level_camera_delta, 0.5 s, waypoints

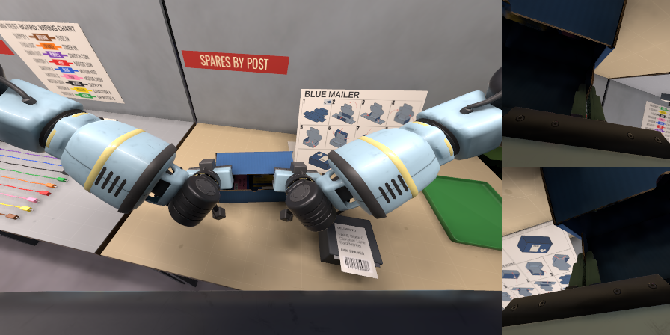R 114 379 343, 1 46 89, -100 -6 5, 2. L -102 374 344, 1 49 87, -100 7 -3, 4. Base. Head 0 48. Camera 509, 0 74 67, 100 0 0

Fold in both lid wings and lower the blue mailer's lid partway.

R497506501494501499540 L500507506499495503502 B500500500
